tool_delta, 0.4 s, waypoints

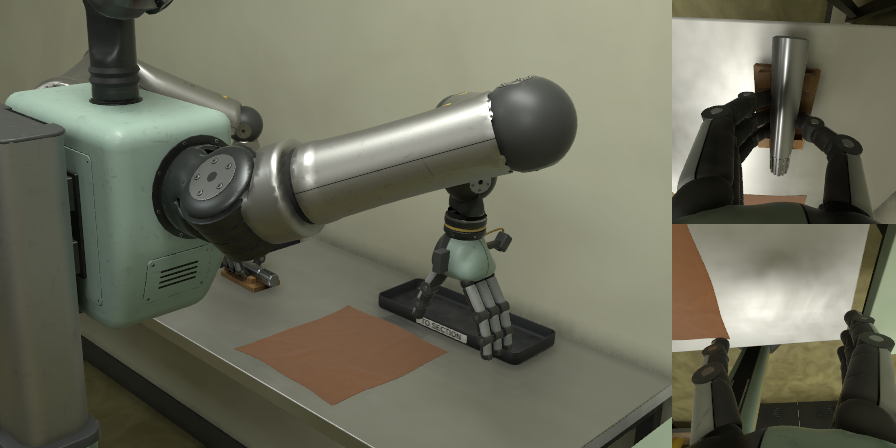R 186 583 1189, -1 100 1, 67 1 -74, 126, tips 0 -75 145, 23 74 147, 0 74 147, -23 74 147. L -177 729 1759, 0 100 0, 75 -1 66, 23, tips 0 20 144, 23 -20 146, 0 -20 146, -23 -20 146. Base. Camera 759, 0 34 94, 100 -1 0

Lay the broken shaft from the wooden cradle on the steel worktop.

R500500500500500500500 L501501475499499500485t500475488i500515495m500515495r500514496 B500500500
